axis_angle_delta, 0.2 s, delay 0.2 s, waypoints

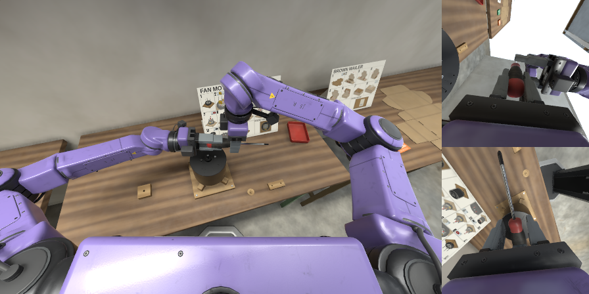R 403 -42 304, 0 0 -100, -100 2 1, 46. L 403 9 301, 0 -100 -6, 0 -6 100, 29. Base. Head 0 57. Camera 120 1 718, 54 0 -84, 0 -100 0

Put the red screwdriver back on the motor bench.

right position: -0.1 -0.1 -0.2; gripper: 0.6
left position: 0.0 0.0 0.0; rotation: -0.85 -0.39 -0.35 0.1; gripper: 0.0
base: 0.0 0.0 0.0
head: 0.0 -0.1
